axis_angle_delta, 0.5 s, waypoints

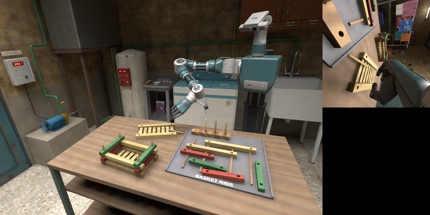R 490 -345 952, 18 -68 -71, 97 23 3, 11, tips 17 29 107, 18 66 108, 6 44 73, -10 40 65, -21 38 58. Base. Camera 1298 237 1427, -71 -60 -38, -62 78 -6

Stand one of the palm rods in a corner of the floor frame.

position: 2.2 5.8 -4.3; rotation: -0.13 0.02 0.99 19.4; gripper: 1.2; thumb: 0.0 0.0 -0.1; index: 0.0 0.1 0.0; middle: 0.0 0.0 0.2; ring: 0.0 0.0 0.0; little: 0.0 0.0 0.1
base: 0.0 0.0 0.0
